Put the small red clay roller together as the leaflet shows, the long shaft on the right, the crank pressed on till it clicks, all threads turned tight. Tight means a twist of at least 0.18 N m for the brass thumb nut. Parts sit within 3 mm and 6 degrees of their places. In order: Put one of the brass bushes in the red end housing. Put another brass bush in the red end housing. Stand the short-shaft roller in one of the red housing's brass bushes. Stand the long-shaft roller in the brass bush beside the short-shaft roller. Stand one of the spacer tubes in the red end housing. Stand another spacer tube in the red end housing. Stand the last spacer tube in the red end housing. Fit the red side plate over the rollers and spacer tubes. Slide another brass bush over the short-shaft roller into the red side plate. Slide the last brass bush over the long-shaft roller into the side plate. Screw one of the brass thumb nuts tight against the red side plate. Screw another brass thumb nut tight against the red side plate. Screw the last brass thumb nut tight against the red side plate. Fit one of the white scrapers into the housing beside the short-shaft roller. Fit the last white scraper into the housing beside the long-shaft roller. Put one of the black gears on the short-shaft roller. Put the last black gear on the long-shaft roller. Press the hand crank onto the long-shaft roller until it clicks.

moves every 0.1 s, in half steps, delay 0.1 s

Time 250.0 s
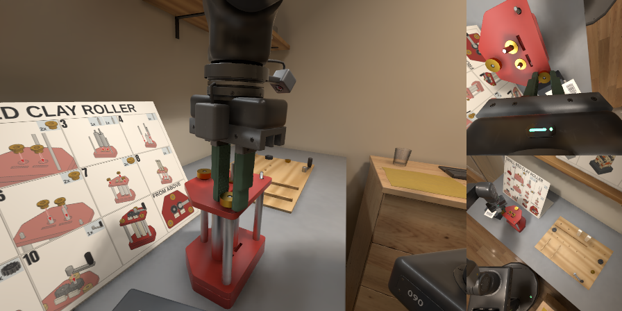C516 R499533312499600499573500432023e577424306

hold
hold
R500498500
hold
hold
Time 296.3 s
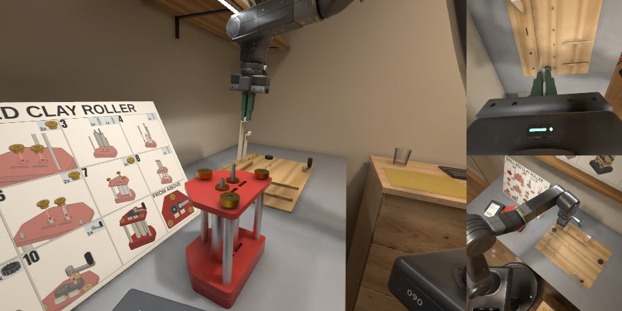C516 R509517415495600503589505454005e570433346

R493454377
R493454377497500499500
R492452375
R491452376496500498500
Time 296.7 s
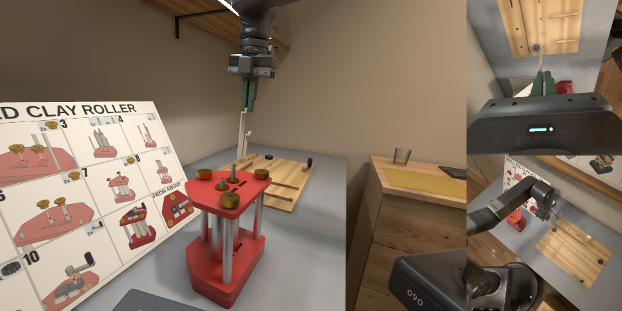C516 R508508389496600503588504453005e579425331

R492450378
R492452378
R491452376
R491452376499502498500
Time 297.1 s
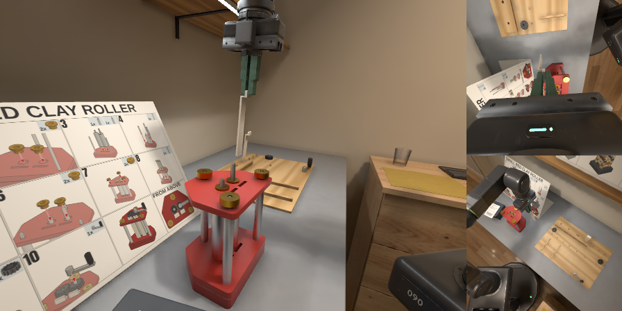C516 R506498363497600502588503453005e588421320

R491456376
R493468379497500499500
R492480387497500499500
R491504408
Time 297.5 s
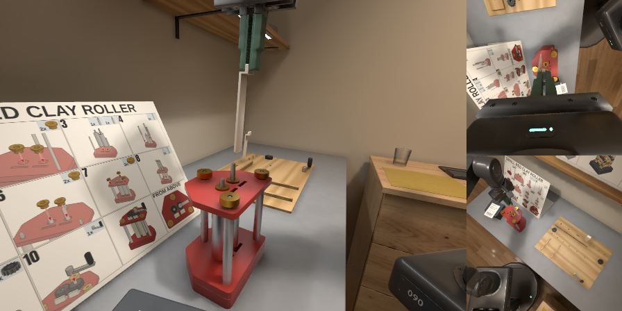C516 R504489336498600502588502453005e594419313

R490526432497500499500
R495536459
R498536480
R501528495
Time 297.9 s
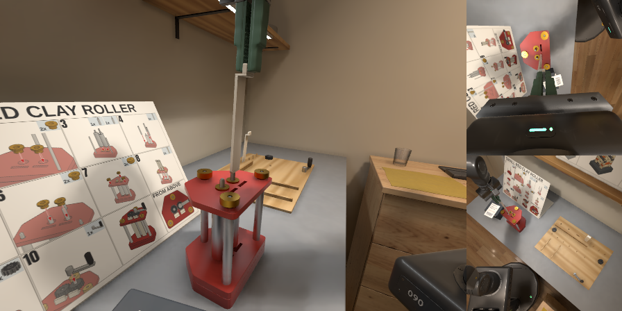C516 R502493321499600501588501453005e594420310

R499518498500500500500
R500508500
hold
hold
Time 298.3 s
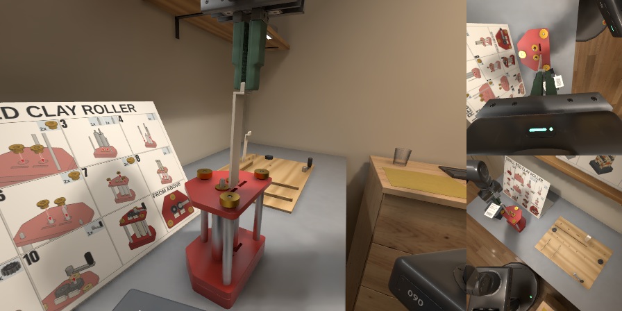C516 R502498320499600500588501452005e593420310

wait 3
R503498501
hold
hold
R500500500
hold
hold
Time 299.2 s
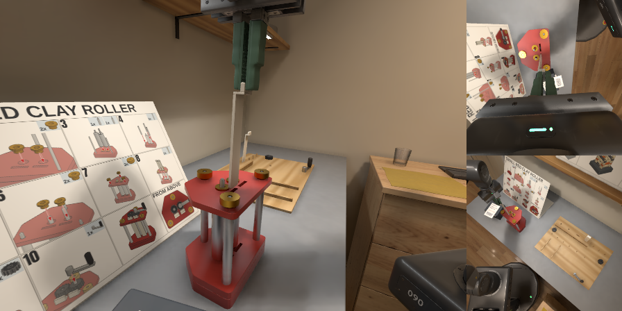C516 R502498321499600500588501452005e593420310

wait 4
R502500499
R502502499
R500504500
R500506500
R503506501
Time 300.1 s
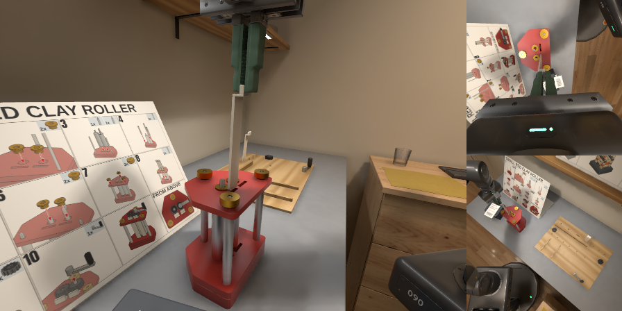C516 R502499321499600500588501452005e592420310

R503506501
R502506499
R502508499
hold
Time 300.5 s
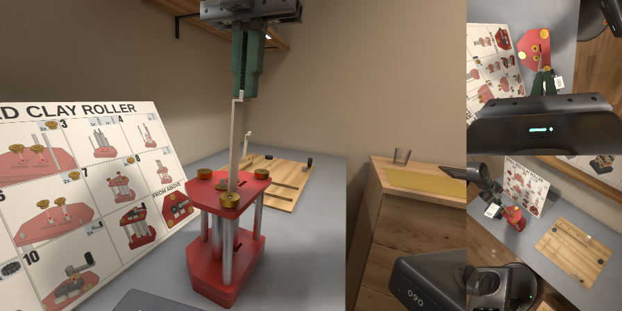C516 R502500321499600500588501452005e592420310

hold
hold
R502512499
R502528499
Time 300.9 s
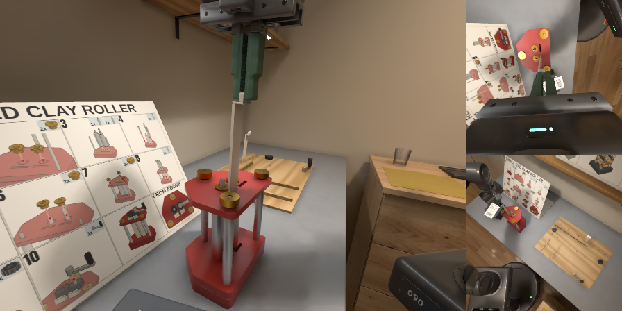C516 R502501321499600500588501452005e592420310

R500546500
R501558502
R501566502
R503566501500500500500
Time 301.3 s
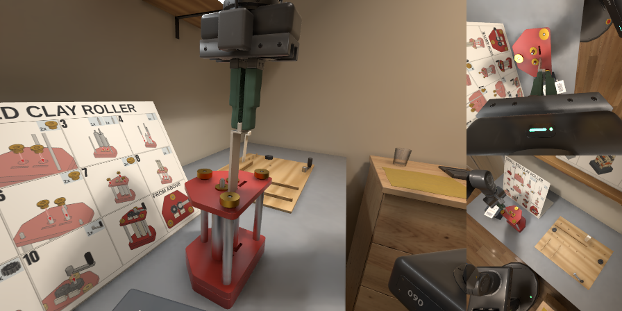C516 R502512321499600500588501452005e589421310

R502566499
R502562499
R502550499
R503536501500500500500
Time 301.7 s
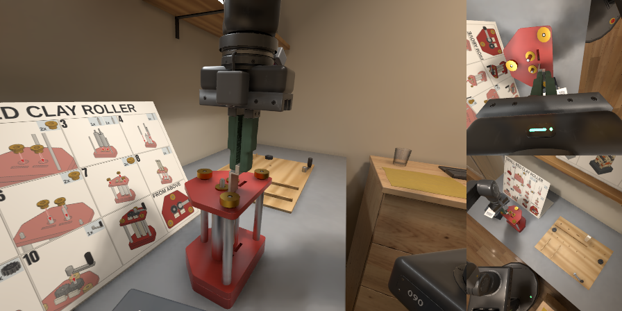C516 R502526321500600500588501452005e583422310

R503520501
R500512500
R502508499
R502508499
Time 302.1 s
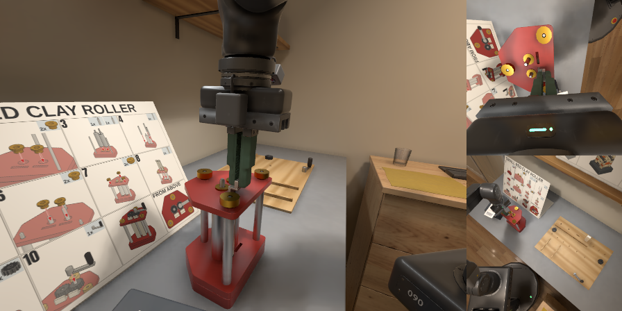C516 R502530321500600500588500452005e580423309

hold
hold
hold
R503502501
R503504501500500500510
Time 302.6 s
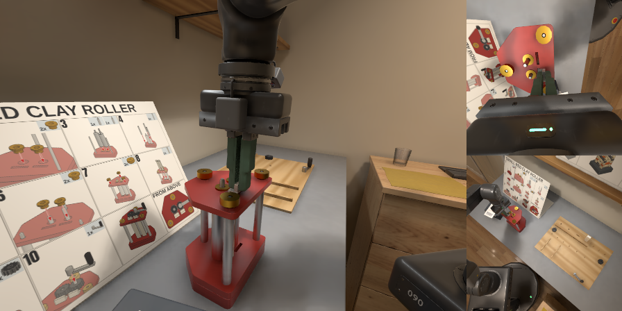C516 R502531321500600500588500452005e580423309

R502504499500500500508
hold
hold
hold
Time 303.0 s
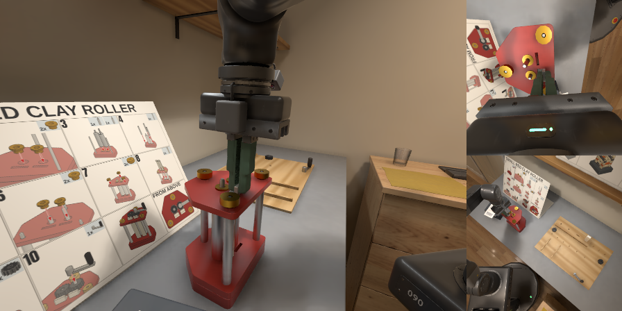C516 R502532321500600500588500452012e579423309

hold
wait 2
R501486502
R503470505
R504458519
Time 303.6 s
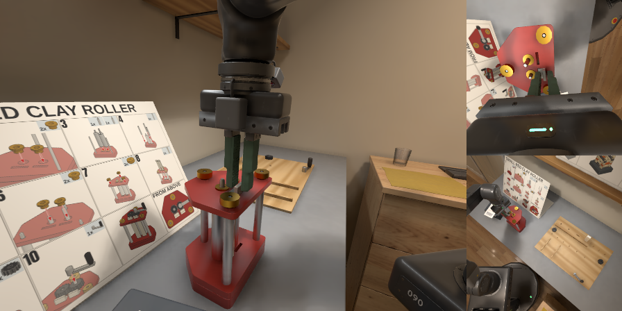C516 R502530321500600500588500453013e580423309

R506452538
R509460571501500502500
R511472600
R514486621
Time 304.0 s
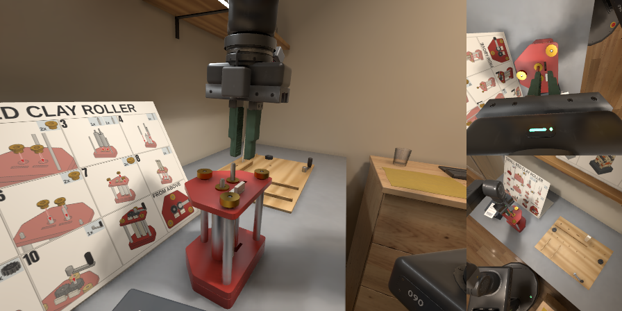C516 R503522332499600501588501453013e584422312

R514494633501500502505
R516498636
R516500636503498501500
R516500636
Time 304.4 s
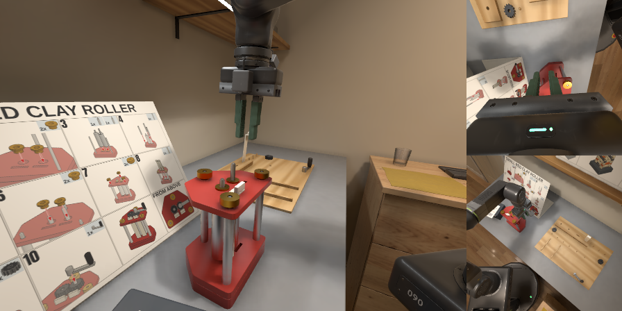C516 R506520361498600500588502453018e582423320

R515500634
R515500634503500501500
R515500637
R516500636502500503500
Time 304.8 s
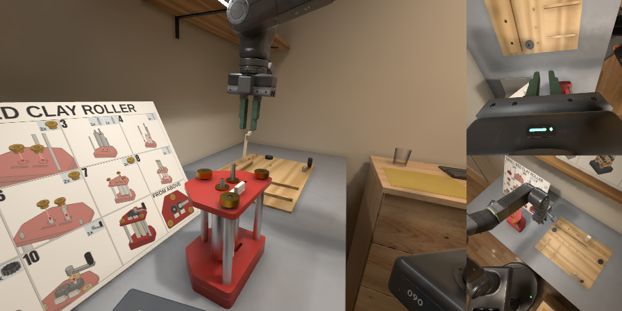C516 R509520390498600501588503453018e576426332

R515500634
R515498634503498501500
R515498634503498501500
R515500634
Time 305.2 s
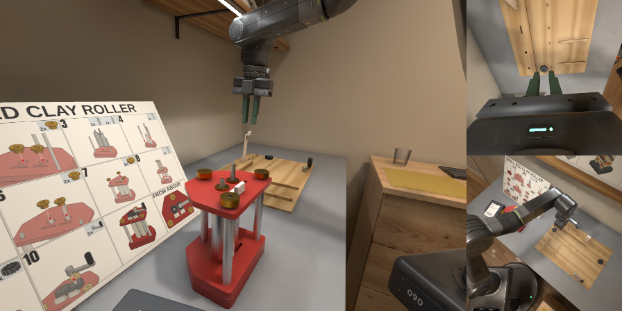C516 R512520419496600501589504454018e570433347

R517502633
R516506627503500501500
R513512615504500502500
R511526586
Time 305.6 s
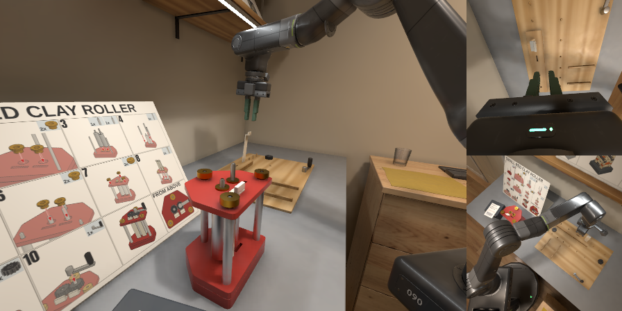C516 R514522448496600502589505454018e565446366

R508536553
R504532523
R501522506
hold
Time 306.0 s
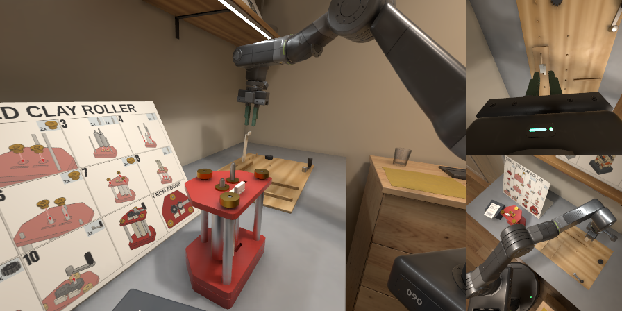C516 R516528458495600503589506454018e562455376

hold
R502498499
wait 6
R502504496
R502512496499500503500
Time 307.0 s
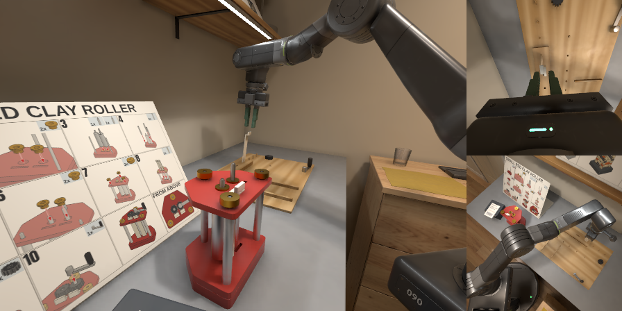C516 R515529458495600503589506454018e562456376

R501522497
R502528499501500502500
R501524497
R501514497500500500482
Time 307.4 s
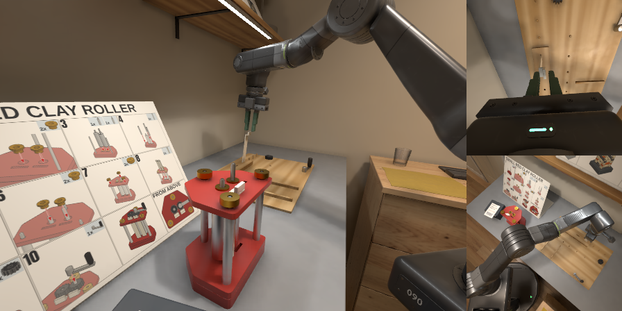C516 R516534458494600503589507454018e562456376

R501508497
hold
R502500499
hold
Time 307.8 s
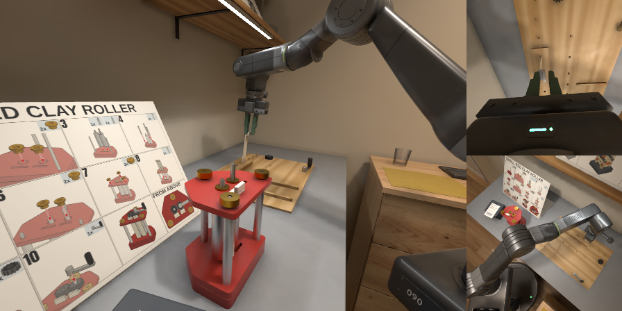C516 R515536458494600503589507454007e562456376

hold
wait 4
R501498497
hold
hold
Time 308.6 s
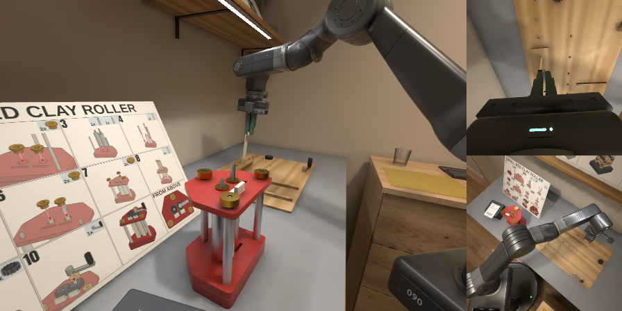C516 R515536458494600503589507454005e562457377

hold
R502494496
R502488496
R503482498
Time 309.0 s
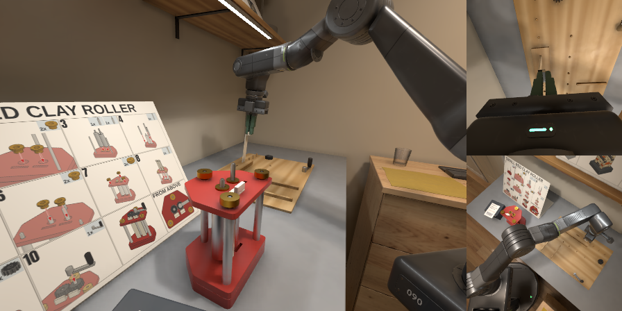C516 R515536458494600503589507454005e562456376

R503476498
R503464494
R503452485
R503448457
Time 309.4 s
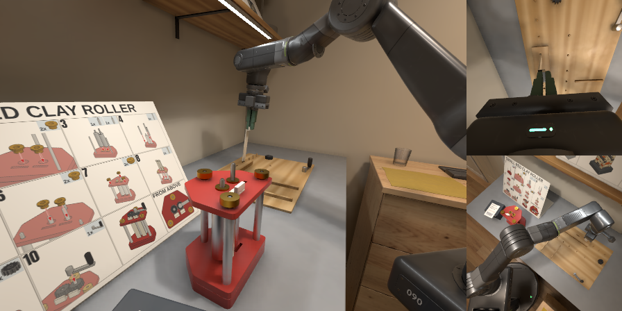C516 R516530457494600503589507454005e563455375

R503452425
R501458393499500498500
R500466375
R497470368499500498500
